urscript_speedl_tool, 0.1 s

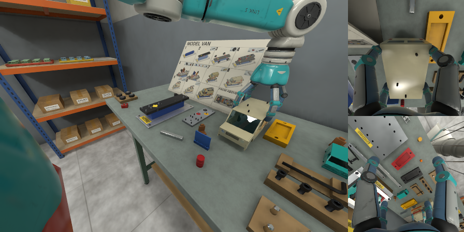R 390 -1 -65, 0 100 0, -75 0 66, 126, tips 0 -73 123, 72 0 123, 0 72 123, -72 0 123. L 259 169 325, 0 100 -1, 100 0 -8, 109, tips 0 61 124, 61 0 124, 0 -62 124, -60 0 124. Base. Head 42 32. Camera 252, 0 53 85, 100 0 0

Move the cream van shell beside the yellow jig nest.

speedl(in_tool([0.000, 0.000, 0.000, 0.00, 0.00, 0.00]), a=5) # right
rq_move(0) # right
set_thumb([0.000, 0.000, 0.000]) # right
set_index([0.000, 0.000, 0.000]) # right
set_middle([0.000, 0.000, 0.000]) # right
set_ring([0.000, 0.000, 0.000]) # right
speedl(in_tool([0.000, 0.000, 0.022, 0.00, 0.00, 0.00]), a=5) # left
rq_move(64) # left
set_thumb([0.000, 0.000, 0.000]) # left
set_index([0.000, 0.000, 0.000]) # left
set_middle([0.000, 0.000, 0.000]) # left
set_ring([0.000, 0.000, 0.000]) # left
set_base([0.000, 0.000, 0.00])
set_head([0.00, 0.00])
